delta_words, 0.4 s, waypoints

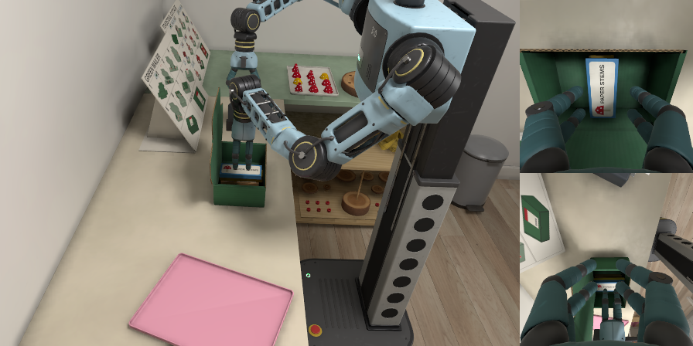R -25 594 1217, 0 98 -18, 100 0 -2, 25, tips 19 -21 131, 19 21 131, -19 21 131, -19 -21 131. L -16 699 1008, 0 100 0, -3 0 -100, 62, tips 19 39 131, 19 -39 131, -19 -39 131, -19 39 131. Base. Camera 1558, 3 60 80, 100 -5 0

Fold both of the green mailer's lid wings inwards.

R right 0 tipaway 0 close 1t500500500i500500500m500500500r500500500 L up 4 near 2 tipaway 0 open 1t500500500i500500500m500500500r500500500 B500500500
